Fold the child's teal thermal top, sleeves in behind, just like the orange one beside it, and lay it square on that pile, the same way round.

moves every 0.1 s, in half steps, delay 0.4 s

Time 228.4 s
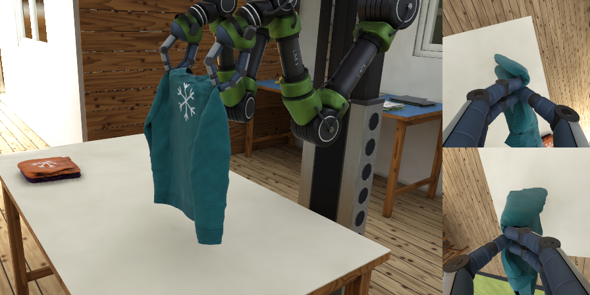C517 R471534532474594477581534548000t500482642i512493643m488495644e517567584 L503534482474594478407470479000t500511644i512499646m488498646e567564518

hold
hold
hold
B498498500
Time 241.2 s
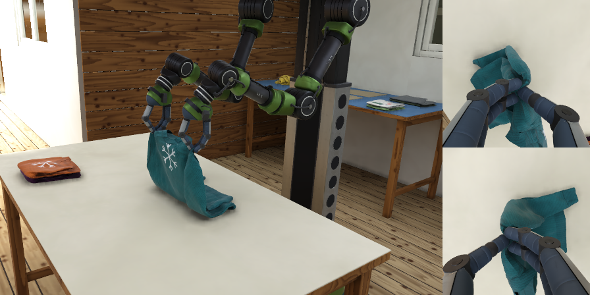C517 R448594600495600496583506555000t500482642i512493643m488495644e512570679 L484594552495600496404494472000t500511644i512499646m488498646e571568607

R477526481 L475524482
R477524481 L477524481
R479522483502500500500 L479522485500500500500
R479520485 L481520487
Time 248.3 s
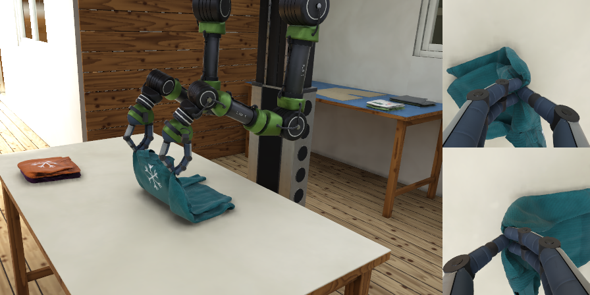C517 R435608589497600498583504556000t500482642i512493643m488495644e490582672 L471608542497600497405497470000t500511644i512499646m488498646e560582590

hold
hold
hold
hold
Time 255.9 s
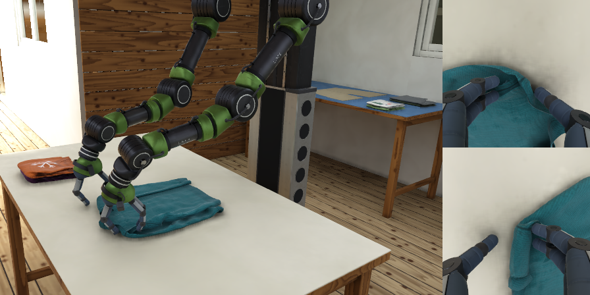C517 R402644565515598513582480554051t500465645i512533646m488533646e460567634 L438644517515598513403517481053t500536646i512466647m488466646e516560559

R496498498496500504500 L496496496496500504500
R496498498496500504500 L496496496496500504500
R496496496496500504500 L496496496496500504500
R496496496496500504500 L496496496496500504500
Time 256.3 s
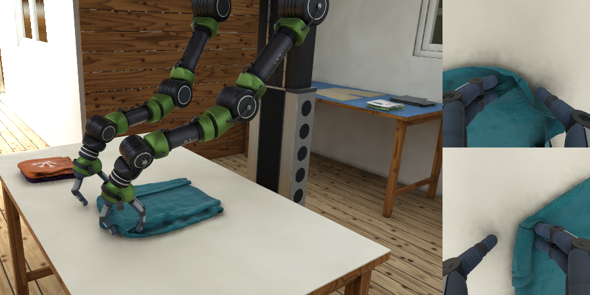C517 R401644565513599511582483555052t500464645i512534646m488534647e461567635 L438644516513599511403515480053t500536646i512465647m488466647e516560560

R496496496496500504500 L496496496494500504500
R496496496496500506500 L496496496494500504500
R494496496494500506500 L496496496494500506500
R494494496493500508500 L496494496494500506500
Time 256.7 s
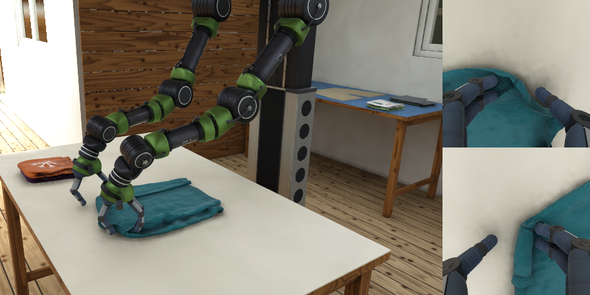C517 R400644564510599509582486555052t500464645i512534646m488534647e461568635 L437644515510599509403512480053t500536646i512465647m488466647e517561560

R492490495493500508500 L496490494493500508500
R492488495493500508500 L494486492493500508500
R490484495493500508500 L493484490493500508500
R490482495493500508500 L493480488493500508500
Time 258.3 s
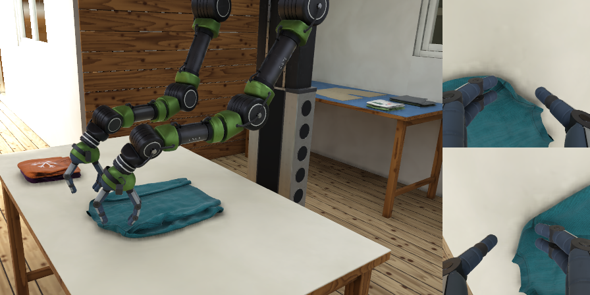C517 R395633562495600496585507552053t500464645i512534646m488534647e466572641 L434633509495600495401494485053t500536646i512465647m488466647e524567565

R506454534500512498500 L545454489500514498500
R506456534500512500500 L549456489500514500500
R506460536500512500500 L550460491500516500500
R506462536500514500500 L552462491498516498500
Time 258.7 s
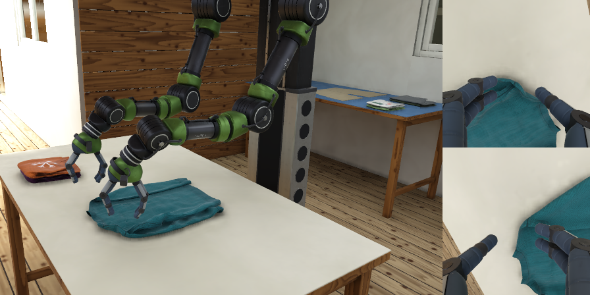C517 R395625566495600496589507545053t500464645i512534646m488534647e468574645 L441625507495600496400495495053t500536646i512465647m488466647e529570565

R506466538498516500500 L552466493498518498500
R506470540498518500500 L558470494498520498500
R507472544498520498500 L562472498498522500500
R509474548498522498500 L570472502498522500500
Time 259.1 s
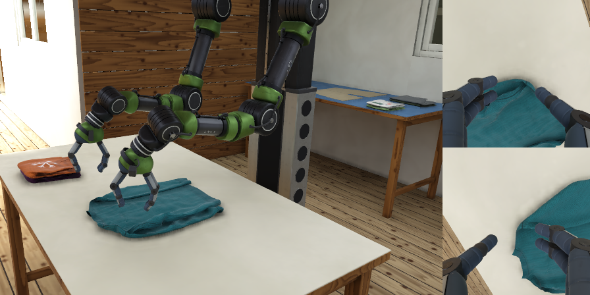C517 R396619571495600496592507539052t500464645i512534646m488534647e469575647 L448619505495600496400495502053t500536646i512465647m488466647e533571565

R509476550500522498500 L574474505500522498500
R509476554500522500500 L581474507500522498500
R509476556500522500500 L587476509500522498500
R510478560498524500500 L593478512498522498500
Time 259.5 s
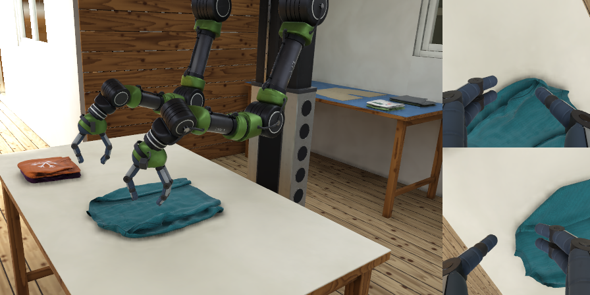C517 R397614578495600495595507529052t500464645i512534646m488534647e471576650 L457614504495600495401495514053t500536646i512465647m488466647e537573565

R510478562498524500500 L599478514498522498500
R510480565498524500500 L603480518498522498500
R510482569498522500500 L605480517500524500500
R510484571498522498500 L609484519500524498500
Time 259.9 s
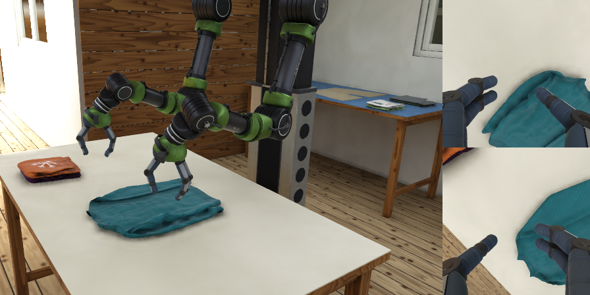C517 R399610587494600495598507516053t500464645i512534646m488534647e474578655 L471610505494600495404496527053t500536646i512465647m488466647e544576568

R510486567500522498500 L605486517500522498500
R507490548 L577490515500514498500
R506496526
R501498510500502500500
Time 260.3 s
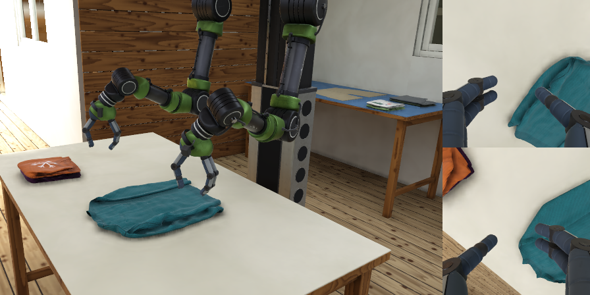C517 R400607597493600494600507503052t500464645i512534646m488534647e477580660 L488607508494600494408496540053t500536646i512465647m488466647e552578572

hold
hold
hold
R506502502498504498500t500505500i500495500m500495500 L500498504500502500500t500495500i500505500m500505500
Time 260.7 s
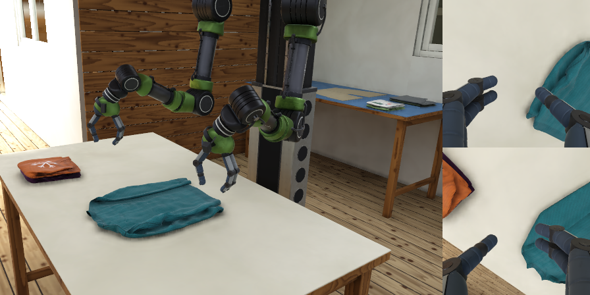C517 R401605605494600495600506494052t500464645i512534646m488534647e480581664 L500605510494600495412497547053t500536646i512465647m488466647e557580576

R510504501494510496500 L498498506
R512506501492514495500t500505500i500495500m500495500 L496500506t500499500i500501500m500501500
R514508501490516495500t500505500i500495500m500495500 L494500506t500494499i500505499m500505499
R514508501490518495500t500505500i500495500m500495500 L495500508500500498500t500499500i500501500m500501500
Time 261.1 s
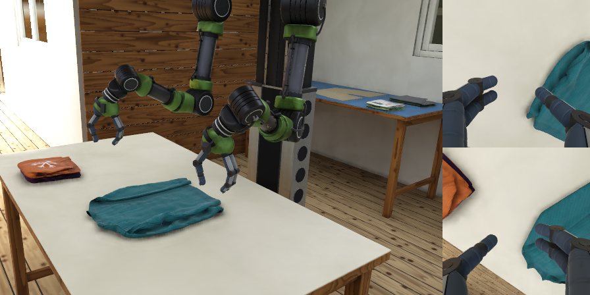C517 R401605605494600494600506494051t500465645i512534646m488534647e480581664 L500605509494600495412497547052t500535646i512466647m488466647e557580576

R516510501488520493500t500506499i500496499m500496499 L493500508t500495499i500504499m500504499
R516508501488522493500t500502500i500498500m500498500 L493500508t500501500i500501500m500500501
R518510501488522493500t500505499i500496499m500496499 L493500508502502500500i500501500
R518508501486524493500t500499500i500501500m500501500 L493500510i500499500m500499500
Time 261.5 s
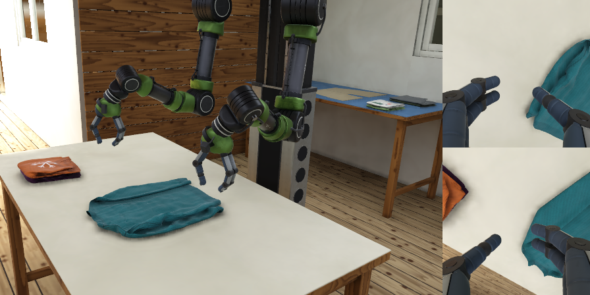C517 R403607605496599490599503486040t500471645i512528647m488528647e481581665 L499605510494600495412497548043t500530645i512470647m488470646e557580576

R518508501485524491500i500500501m500500501 L491498511502502498500
R516508501485526491500t500498501i500501501m500501501 L489500511
R516510501485528491500 L489500511
R516510499483530491500 L487500511
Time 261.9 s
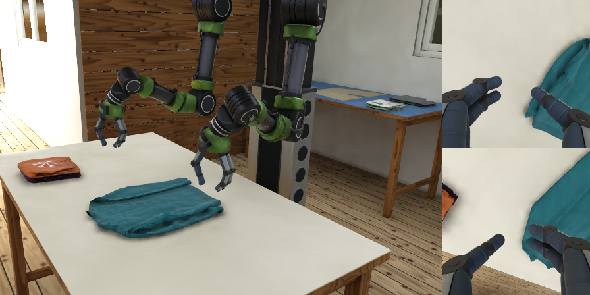C517 R406609604498598482596497472031t500476645i512524646m488524646e483581666 L498605512495600495412498548042t500530645i512472646m488471647e556580576

R518510499483532491500 L487500511
R518508499483534491500 L485500511502502498500
R516508501483534491500 L485500511
R516508501483534489500 L483500511
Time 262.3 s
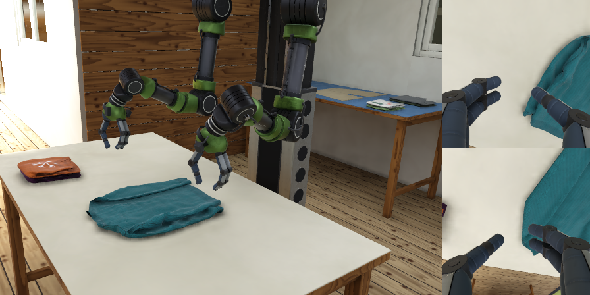C517 R408610604500597475591490460034t500474646i512525647m488525647e484581668 L496606513496600496413498548043t500530645i512471646m488471646e556580576

R514508501481536489500 L483502513
R514508501481538491500 L481502513500502498500
R512506501481540491500 L481502513502502498500
R512506503483540491500 L479502513
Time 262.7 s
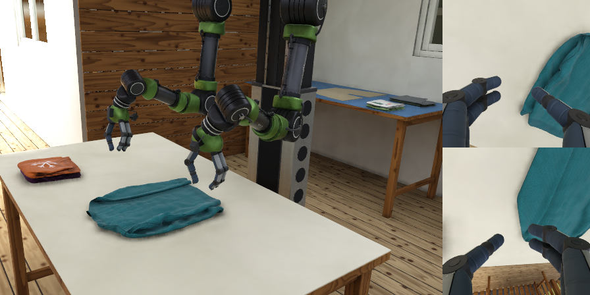C517 R411612603499593464579479443034t500474646i512525647m488525647e486582670 L493606515497600497413499549043t500530645i512471646m488471646e554580576

R510506503483540491500 L477502513
R510506503483542491500 L475502514500502500500
R510506503483542491500 L475502514
R508506505481544491500 L473502514502502500500
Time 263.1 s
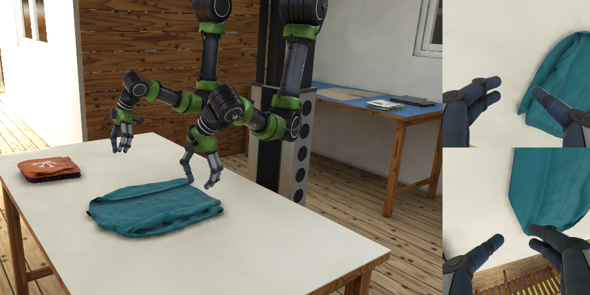C517 R413613603495590456565469431034t500474646i512525647m488525647e488582672 L490606517498600497413500550043t500530645i512471646m488471646e554579576

R508506507483544491500 L473502514502502498500
R507506510483546491500 L471502516
R507506510483546491500 L469502516500502500500
R505506510483546491500 L469504516500502500500
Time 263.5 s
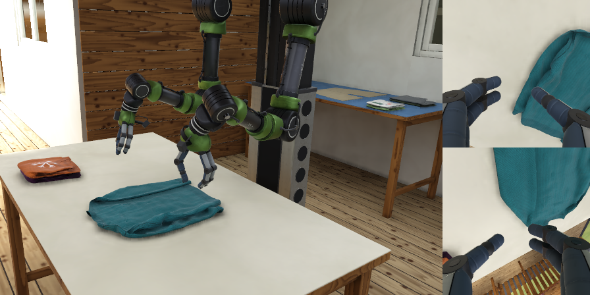C517 R415614603487585449542458420034t500474646i512525647m488525647e491582674 L485607519498600498414500551043t500530645i512471646m488471646e552579575

R505506512483546491500 L467504518
R505506514485546491500 L467504518500502500500
R505506516485546491500 L465504518502504500500
R503506516486546493500 L465504518
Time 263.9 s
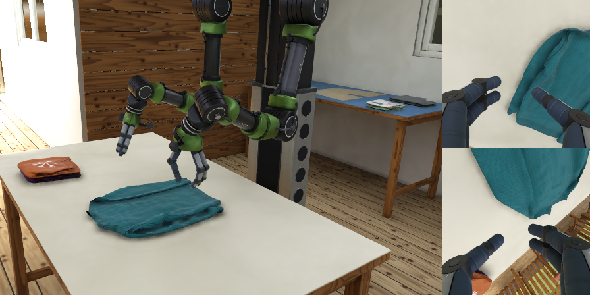C517 R415615604478581446521449416034t500474646i512525647m488525647e493582676 L480608521499600498414500552043t500530645i512471646m488471646e550579575

R503506516486548493500 L463504520
R505506518488548493500 L463504522500502500500
R505506520487548491500 L463504522500504500500
R505506520487548491500 L463504522
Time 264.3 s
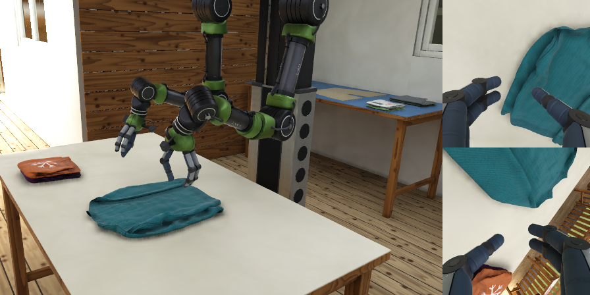C517 R415616606467577446495441419034t500474646i512525647m488525647e495582678 L474609524500600499415500553043t500530645i512471646m488471646e548578574

R505506522488548493500 L463504524500504500500
R507506522488546493500 L462504526
R507508522488546493500 L462504528500504500500
R509508521487546491500 L462504528
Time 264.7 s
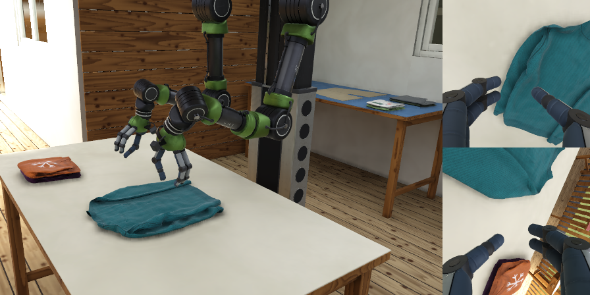C517 R416618610455575452468436430034t500474646i512525647m488525647e498582681 L467610528500600499416500555043t500530645i512471646m488471646e544577574

R511510521487546491500 L462506528500504500500
R513508521487546489500 L460506529
R515510519487546489500 L460508531500504500500
R519510519489544489500 L460508531
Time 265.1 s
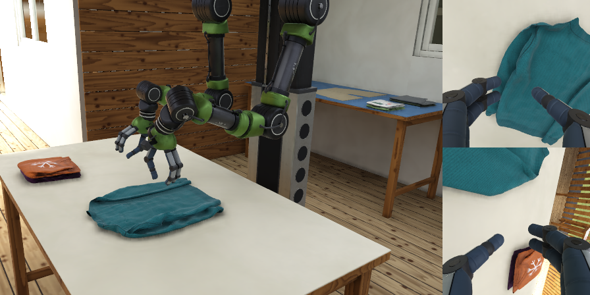C517 R416619613447574459450433444034t500474646i512525647m488525647e500581683 L461611532500600499417501556043t500530645i512471646m488471646e542577574

R521510519489544487500 L458510531500504500500
R523510519489542487500 L456510533
R525510518489542487500 L456510533502504502500
R527510516491542487500 L456512535
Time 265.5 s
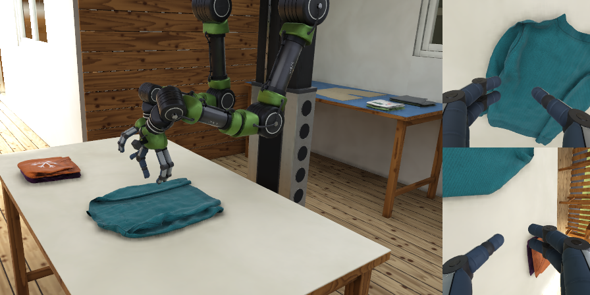C517 R418621616442575469434434465034t500474646i512525647m488525647e502581685 L454612536501600499418501558043t500530645i512471646m488471646e538576574

R529510514491542485500 L456512535
R531510512491540483500 L456514537500502500500
R533512512489538483500 L456514535500502500500
R533512510491538483500 L456512537
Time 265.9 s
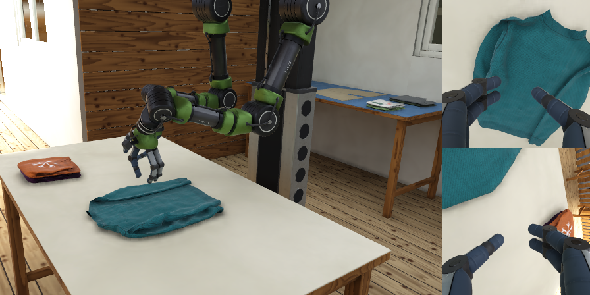C517 R422623620441578481422439490034t500474646i512525647m488525647e505580687 L446614542501600500420500559043t500530645i512471646m488471646e533574575

R535510510491538483500 L458514537500502502500
R537510508491536483500 L458514539
R538508506491534483500 L458514539500502502500
R538508504493534482500 L460514541500502500500
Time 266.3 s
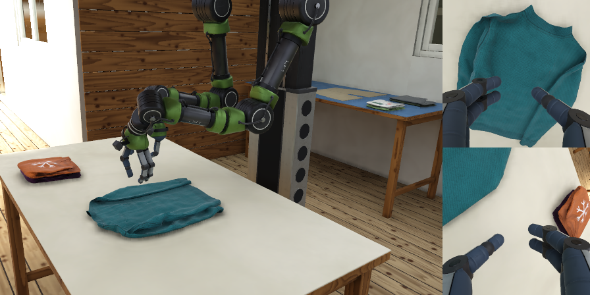C517 R428625622445583489416447513034t500474646i512525647m488525647e506580689 L438617548501600500420501560043t500530645i512471646m488471646e529572575

R538508504493534480500 L462514540
R538508502493532480500 L462514540500502500500
R538506500493530480500 L464514540
R540504500493528480500 L468514538500502502500
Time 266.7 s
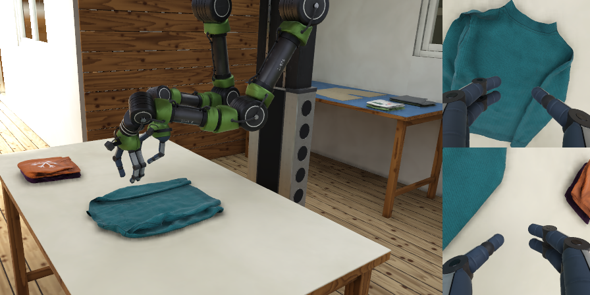C517 R434627623453588496416456533034t500474646i512525647m488525647e508579690 L431619555501600500421500561043t500530645i512471646m488471646e524570577

R540504498493528480500 L468512538500502502500
R540504498495528480500 L472512538
R538502496495526482500 L472510538500502500500
R538500496495524482500 L474510538
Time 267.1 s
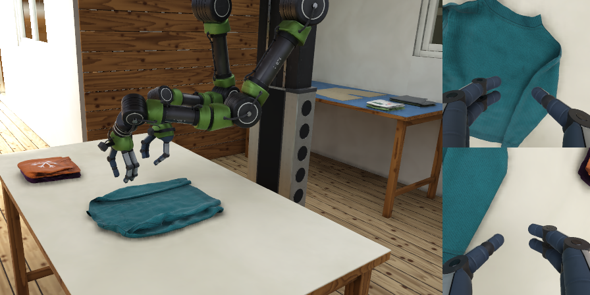C517 R440628623463593500419468549034t500474646i512525647m488525647e509579692 L424622562501600500422501562043t500530645i512471646m488471646e520568578

R536500494495524482500 L474510536500502500500
R534500494495522482500 L478512535
R534500494495522482500 L478510533500502502500
R534498494495520482500 L482510533
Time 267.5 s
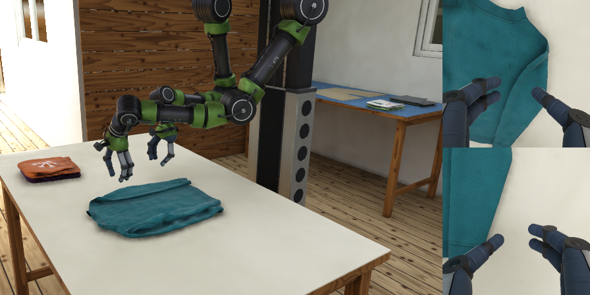C517 R447629623473596502425478563034t500474646i512525647m488525647e510578693 L419624568501600500422501563043t500530645i512471646m488471646e516566580

R532498492497518484500 L482508533500502502500
R530496492497516484500 L484506531
R528496492497516484500 L486506529
R528496492497516486500 L488506527498502500500
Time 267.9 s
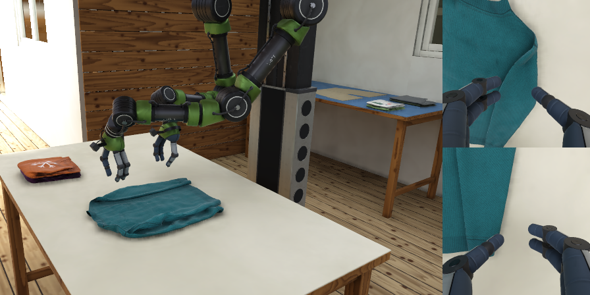C517 R452629622484599502432487572034t500474646i512525647m488525647e510578694 L415626574501600500423501564043t500530645i512471646m488471646e513564581

R526496492497514488500 L490506525
R524496495497512488500 L490504525
R522496495497510488500 L491502523
R514498497498508492500 L495500514
